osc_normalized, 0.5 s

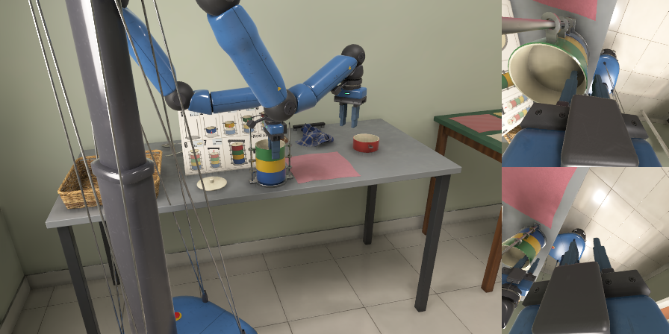R 548 -356 267, 0 0 -100, 3 -100 0, 30. L 438 -119 138, 1 0 -100, -64 -77 -1, 31. Base. Camera -688 -907 715, 71 57 -42, 61 -79 -4

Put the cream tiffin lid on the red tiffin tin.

[0.000, 0.000, 0.000, 0.000, 0.000, 0.000, 0.35, 0.002, 0.000, 0.070, 0.000, 0.000, 0.000, 0.35, 0.000, 0.000, 0.000]
